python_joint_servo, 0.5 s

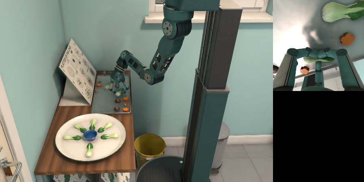R joints 56 18 82 41 -98 96, 363 -292 10, 0 0 -100, -82 -58 0, 13, tips 0 -9 136, 5 3 136, -26 15 137. Torso joints 690. Base. Camera 300 1148 935, -3 -84 -54, -100 3 1
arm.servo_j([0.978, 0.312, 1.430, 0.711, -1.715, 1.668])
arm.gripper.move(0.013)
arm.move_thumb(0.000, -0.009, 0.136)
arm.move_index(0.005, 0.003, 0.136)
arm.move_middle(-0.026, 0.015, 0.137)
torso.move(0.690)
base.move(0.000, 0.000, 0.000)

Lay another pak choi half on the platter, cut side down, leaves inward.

arm.servo_j([0.979, 0.334, 1.600, 0.740, -1.859, 1.797])
arm.gripper.move(0.000)
arm.move_thumb(0.000, -0.006, 0.133)
arm.move_index(0.000, -0.001, 0.132)
arm.move_middle(-0.019, 0.011, 0.134)
